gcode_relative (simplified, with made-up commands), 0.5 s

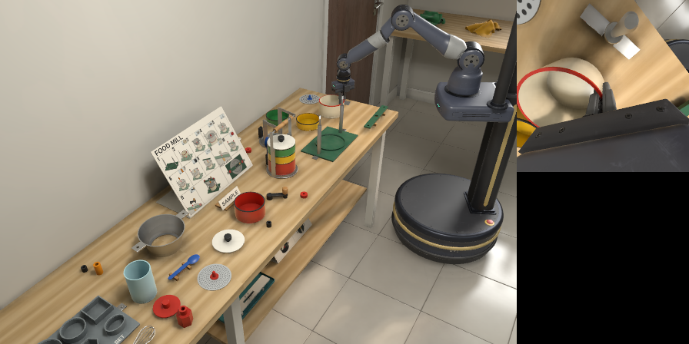R 631 -58 48, 0 1 -100, -86 -51 0, 4. Base. Camera 688 2139 1182, 15 -80 -59, -99 -15 -5

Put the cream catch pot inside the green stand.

G91 G1 X-0.7 Y0.6 Z30.6 A0.0 B0.0 C0.0 S0.0
